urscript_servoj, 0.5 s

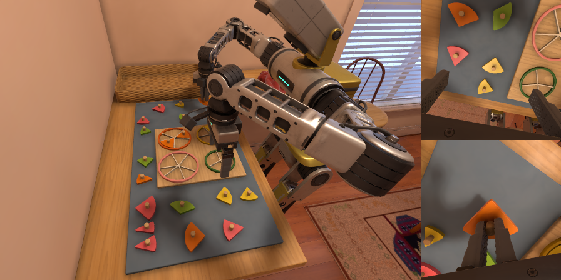R joints 115 75 -119 131 -89 83 9, 323 -290 932, 0 -1 -100, -70 71 -1, 11. L joints 120 55 -101 108 -70 97 -127, 400 238 1077, 0 0 -100, 0 -100 0, 110. Torso joints 397. Base. Camera 531 640 1497, -19 -73 -66, -97 22 4
servoj([1.9995, 1.3146, -2.0765, 2.2798, -1.5548, 1.4440, 0.1604]) # right
rq_move(229) # right
servoj([2.0967, 0.9592, -1.7685, 1.8920, -1.2136, 1.7014, -2.2147]) # left
rq_move(0) # left
set_torso([0.397])
set_base([0.000, 0.000, 0.0000])

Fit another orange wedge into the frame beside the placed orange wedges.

servoj([1.8425, 0.8255, -1.9296, 2.0120, -1.4663, 1.3531, -0.4226]) # right
rq_move(254) # right
servoj([2.0957, 0.9604, -1.7689, 1.8929, -1.2140, 1.7000, -2.2151]) # left
set_base([0.000, 0.000, -0.0001])
